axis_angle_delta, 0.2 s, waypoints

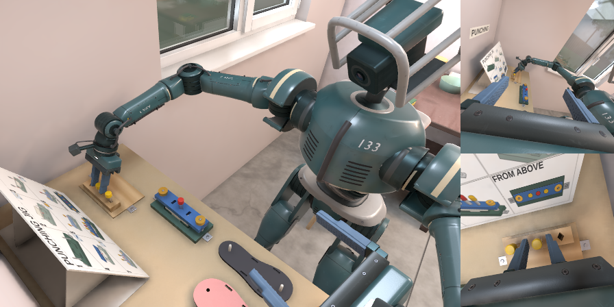R 542 -501 58, 36 6 -93, 13 -99 -1, 35. L 497 123 444, -13 -98 -18, -96 8 27, 110. Base. Camera 722 197 782, -56 -51 -66, -73 68 9

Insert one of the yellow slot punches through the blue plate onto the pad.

right position: 0.0 0.0 0.0; rotation: 0.36 0.87 -0.33 0.3; gripper: 0.0
